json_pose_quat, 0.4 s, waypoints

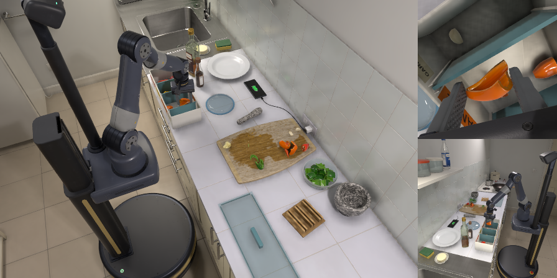R 404 255 82, 1 0 -100, -97 24 -1, 54. Base. Camera 119 -925 1226, 21 60 -77, 93 -37 -4
{"arm": {"position": [0.404, 0.255, 0.082], "rotation": [0.002, -0.616, 0.788, -0.004], "gripper": 0.054}, "base": [0.000, 0.000, 0.000]}

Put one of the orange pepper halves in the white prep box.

{"arm": {"position": [0.405, 0.255, 0.025], "rotation": [0.004, -0.615, 0.788, -0.003], "gripper": 0.051}}
